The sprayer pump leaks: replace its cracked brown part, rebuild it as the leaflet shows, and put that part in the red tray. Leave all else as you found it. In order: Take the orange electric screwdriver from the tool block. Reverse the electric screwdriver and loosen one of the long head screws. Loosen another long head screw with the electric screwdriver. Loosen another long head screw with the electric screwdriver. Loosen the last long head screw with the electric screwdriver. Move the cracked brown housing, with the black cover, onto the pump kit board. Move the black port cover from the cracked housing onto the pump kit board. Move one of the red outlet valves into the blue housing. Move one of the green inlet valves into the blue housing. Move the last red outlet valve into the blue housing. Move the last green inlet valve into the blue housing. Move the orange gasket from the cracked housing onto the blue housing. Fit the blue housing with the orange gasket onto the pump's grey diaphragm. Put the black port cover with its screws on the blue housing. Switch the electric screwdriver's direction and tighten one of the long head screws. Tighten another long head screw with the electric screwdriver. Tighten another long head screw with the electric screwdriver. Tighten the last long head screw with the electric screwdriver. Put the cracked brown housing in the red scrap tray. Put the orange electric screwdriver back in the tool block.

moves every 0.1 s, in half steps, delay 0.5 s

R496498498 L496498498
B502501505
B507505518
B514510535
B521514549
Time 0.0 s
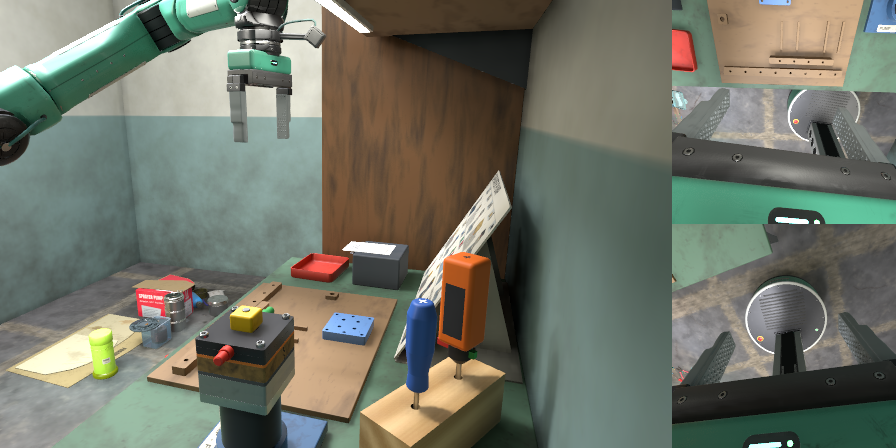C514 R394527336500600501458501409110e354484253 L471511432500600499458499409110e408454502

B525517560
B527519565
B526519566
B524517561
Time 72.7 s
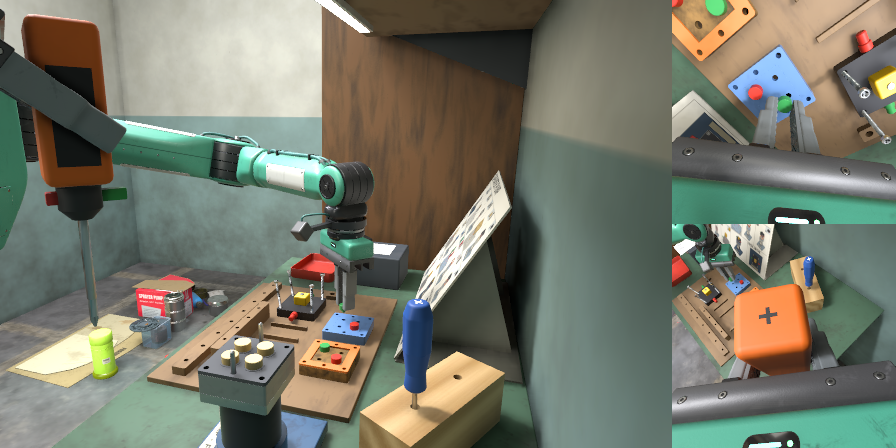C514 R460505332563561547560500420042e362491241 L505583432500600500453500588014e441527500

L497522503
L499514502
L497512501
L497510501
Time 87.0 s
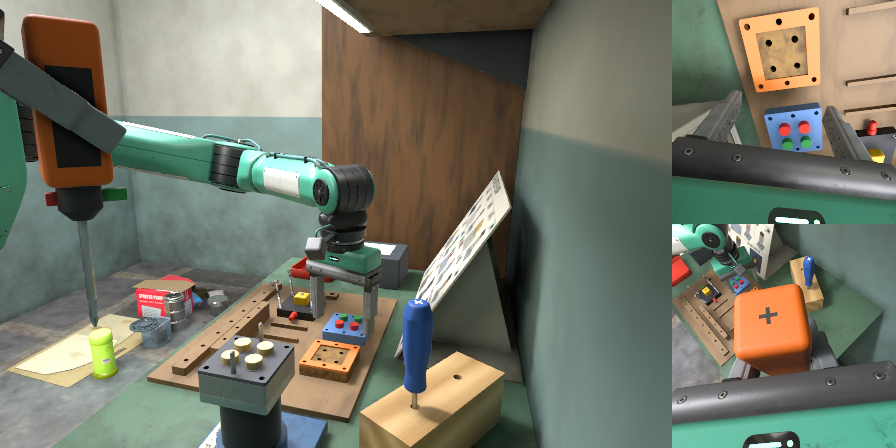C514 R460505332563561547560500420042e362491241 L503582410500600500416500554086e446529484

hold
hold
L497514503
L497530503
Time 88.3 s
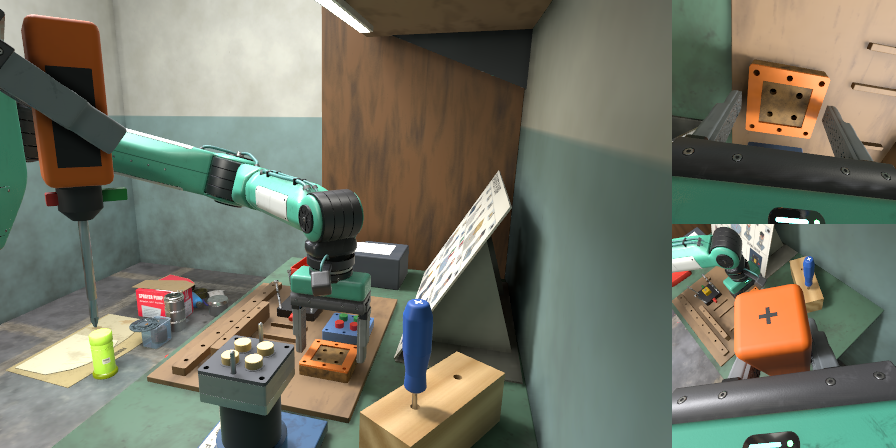C514 R460505332563561547560500420042e362491241 L499590402500600500404500529086e446534479

L497498501500500500490
L499498502500500500490
hold
hold
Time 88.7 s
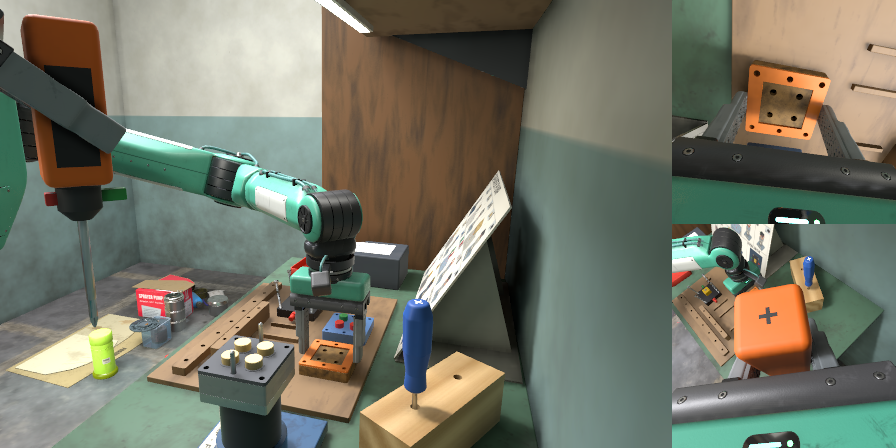C514 R460505332563561548560500420042e362491241 L499590401500600500404500528075e446535479

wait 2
L498486508
L502472519
L510458542
L517456565
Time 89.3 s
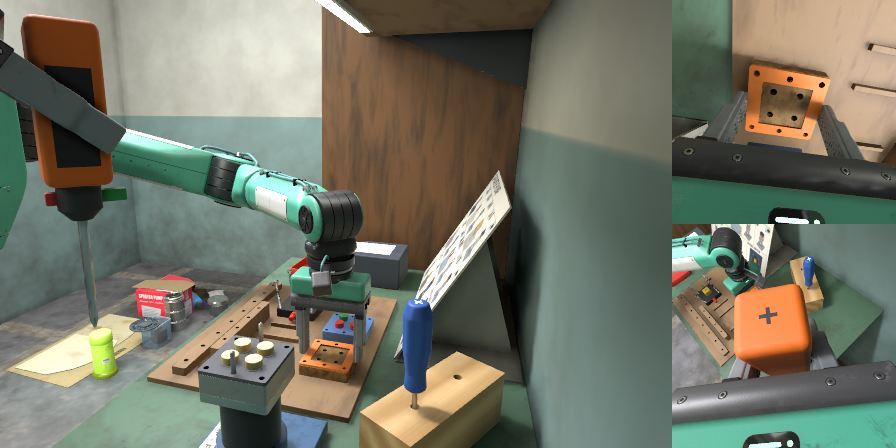C514 R460505332563561548560500420042e362491241 L499590401500600500404500529075e446535479

L522470582e492480551
L523488590e489484552
L520498577
L514500552
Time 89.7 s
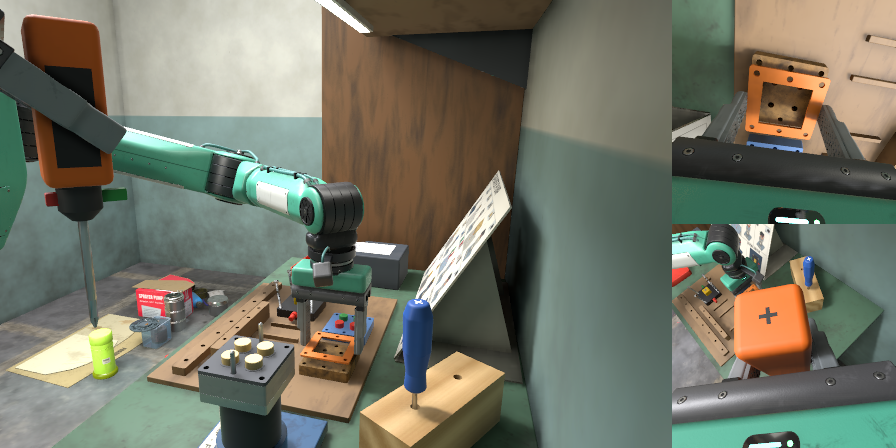C514 R460505332563561548560500420042e362491241 L500586404500600500404500529075e446533480

L505500527
hold
hold
hold
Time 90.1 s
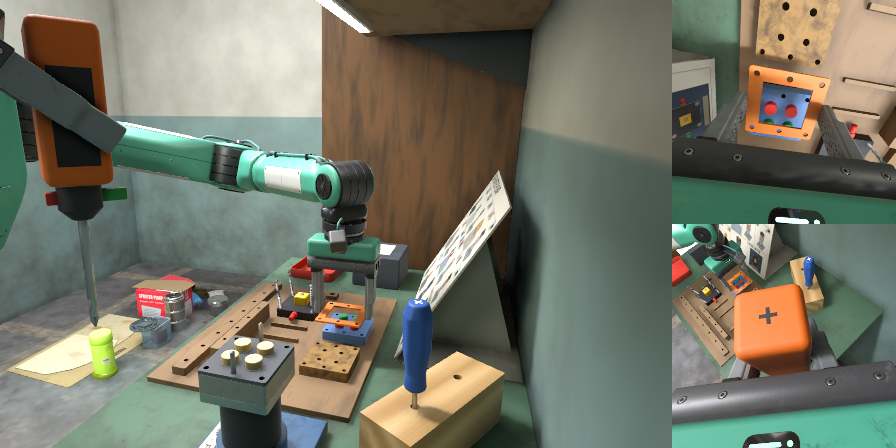C514 R460505333563561548560500420042e362491241 L505581421500600500404500529075e444529491

L500516509500498500500
L500534513
L499538511
L499532506
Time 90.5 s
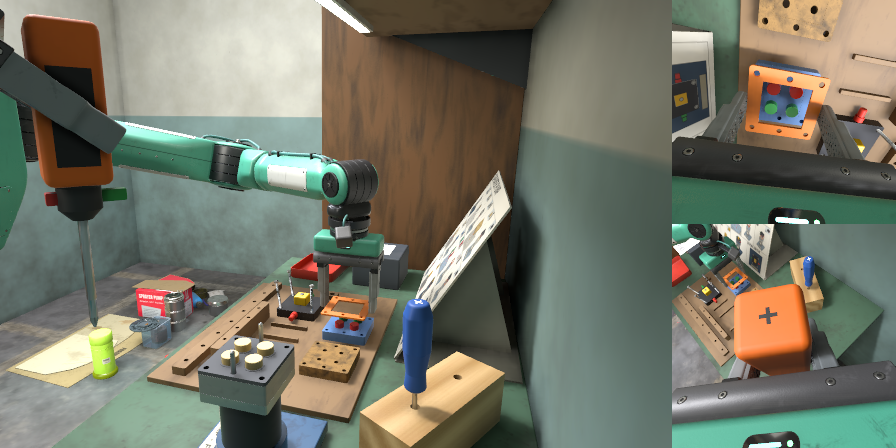C514 R460505332563561547560500420042e362491241 L506581426500600500404500529075e443529495

L498518504
L497504501
hold
hold
